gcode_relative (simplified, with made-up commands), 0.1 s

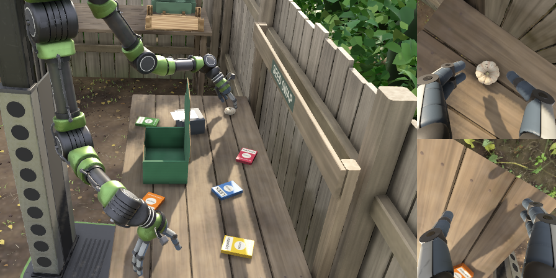R 426 -514 66, 16 -5 -99, -76 -65 -9, 124, tips 0 -71 146, 12 70 147, -12 70 147. L 634 542 62, 37 29 -88, 61 -79 0, 73, tips 0 45 145, 12 -45 147, -12 -45 147. Base. Camera 553 -1431 1048, 0 85 -52, 100 4 6

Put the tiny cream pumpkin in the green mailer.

T1 G91 G1 X20.5 Y10.1 Z1.8 A-1.4 B-0.9 C3.2 S118.1
T1 M100 (thumb) 0.0 1.7 -0.7
T1 M100 (index) 0.0 -2.7 -0.7
T1 M100 (middle) 0.0 -2.7 -0.8
T2 G91 G1 X0.8 Y0.1 Z-9.4 A0.0 B0.0 C0.0 S67.8
T2 M100 (index) 0.0 -1.0 0.0
T2 M100 (middle) 0.0 -1.0 0.0
